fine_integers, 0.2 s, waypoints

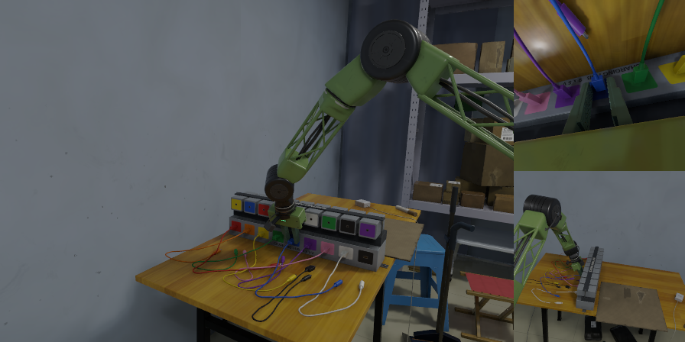R 931 -219 39, 0 -42 -91, 100 0 0, 26. Base. Camera 455 752 472, 53 -83 -18, -84 -54 1
93084,-21865,3860,19818,19823,-4315,2554,0,0,0

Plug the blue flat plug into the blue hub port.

93100,-21767,3895,19781,19769,-4392,2695,0,11,11
